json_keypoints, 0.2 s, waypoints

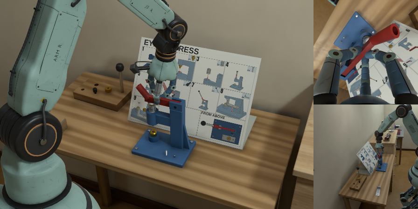R 383 -184 969, 1 17 -98, 100 7 2, 5, tips 0 -18 146, 2 5 142, -8 3 146. Base. Camera -676 -530 1748, 77 26 -59, 29 -96 -4
{"arm": {"points": [381.7, -205.0, 1086.7, 370.2, -185.2, 968.3, 395.0, -183.4, 968.8], "thumb": [0.0, -17.8, 145.9], "index": [2.0, 4.9, 141.6], "middle": [-7.7, 3.0, 146.4]}, "base": [0.0, 0.0, 0.000]}

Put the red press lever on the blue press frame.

{"arm": {"points": [381.7, -205.0, 1086.8, 372.8, -185.0, 968.5, 392.7, -183.6, 968.9], "thumb": [0.0, -18.8, 146.0], "index": [3.0, 5.0, 141.6], "middle": [-8.8, 3.2, 146.5]}, "base": [0.0, 0.1, 0.000]}
